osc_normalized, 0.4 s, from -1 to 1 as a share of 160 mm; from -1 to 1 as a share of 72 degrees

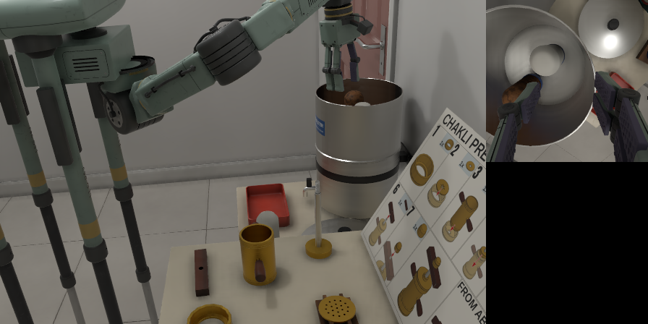R 734 51 372, 10 -3 -99, -74 -67 -5, 62. Base. Camera 542 -1100 744, -6 89 -45, 100 2 -8

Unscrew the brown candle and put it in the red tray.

[0.153, 0.489, -0.022, 0.020, 0.063, -0.091, -0.03, 0.000, 0.000, 0.000]
